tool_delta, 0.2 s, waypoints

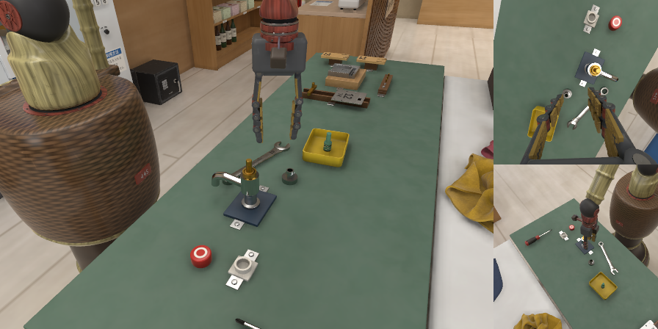R 48 323 579, -1 100 -1, -100 -1 4, 54. Camera 1302, -2 58 82, 100 4 0

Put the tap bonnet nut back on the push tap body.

R470472529501499500500
